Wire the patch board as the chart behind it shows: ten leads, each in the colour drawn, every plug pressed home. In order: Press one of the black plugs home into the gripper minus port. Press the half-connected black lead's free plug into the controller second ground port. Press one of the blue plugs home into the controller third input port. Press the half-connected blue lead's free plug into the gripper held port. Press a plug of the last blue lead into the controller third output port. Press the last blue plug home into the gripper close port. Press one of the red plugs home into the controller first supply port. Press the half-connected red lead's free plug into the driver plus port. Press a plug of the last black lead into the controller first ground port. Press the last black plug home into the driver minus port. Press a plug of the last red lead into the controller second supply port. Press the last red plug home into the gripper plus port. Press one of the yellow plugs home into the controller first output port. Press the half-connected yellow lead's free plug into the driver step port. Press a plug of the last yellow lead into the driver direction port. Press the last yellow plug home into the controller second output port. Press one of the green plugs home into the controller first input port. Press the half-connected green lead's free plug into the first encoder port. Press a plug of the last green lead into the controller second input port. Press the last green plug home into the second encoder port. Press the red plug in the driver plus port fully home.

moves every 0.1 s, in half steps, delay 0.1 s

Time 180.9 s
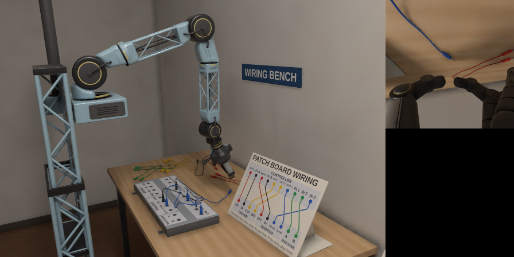C514 R539663665539589522480485597016t500479658i530625657m500518660r470624657e506487652

R494500501499554468500
R494500501495552469500e448542621
R494502502493550475500
R499502503493550479500
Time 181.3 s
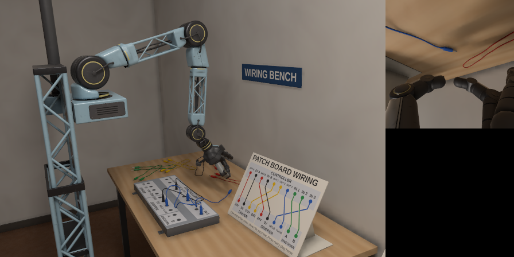C514 R539662665560580506510485598016t500479658i530625657m500518660r470624657e499492670

R500502504494550487500
R497502503496550495500e458508560
R500502504500550504500
R499502503510550518500
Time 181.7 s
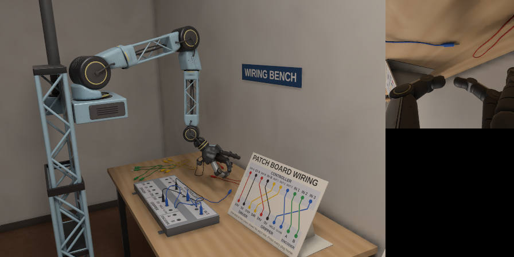C514 R539662664563574478548485587016t500479658i530625657m500518660r470624657e489496687

R502502504519550529500
R503502501530546535500e530454439
R503504501537542536500e544458416
R504504498543536534500
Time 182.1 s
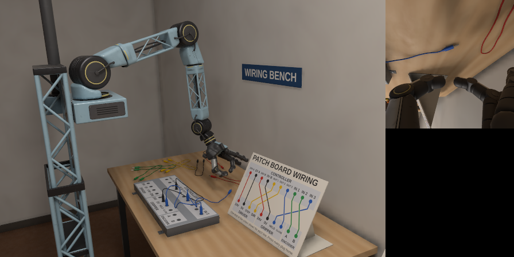C514 R539662664542586472574485566016t500479658i530625657m500518660r470624657e491489681

R506502499546530530500
R504502498543526525500
R504504500544522520500e541492413
R501506497543522518500e529502437
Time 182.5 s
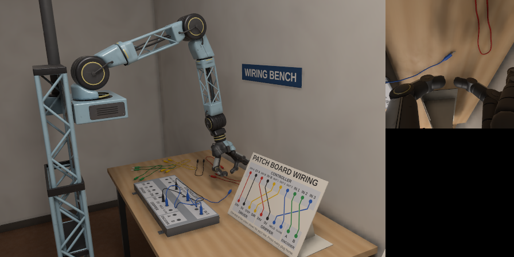C514 R539663664520598492590486542016t500479658i530625657m500518660r470624657e500483662

R500508496547522517500e529508437
R498510496552524514500e539520413
R499510494558526512500e548528383
R499512494560530509500
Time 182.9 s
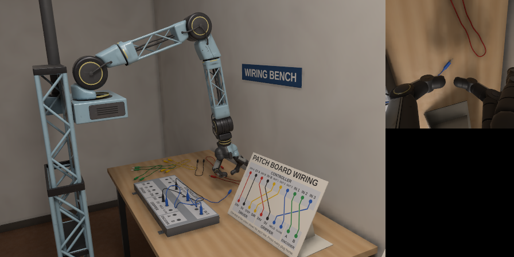C514 R539664664510597520597486521016t500479658i530625657m500518660r470624657e507485648

R498514494563534503500
R498518496561536500500
R498526496554538494500
R499540498541540493500
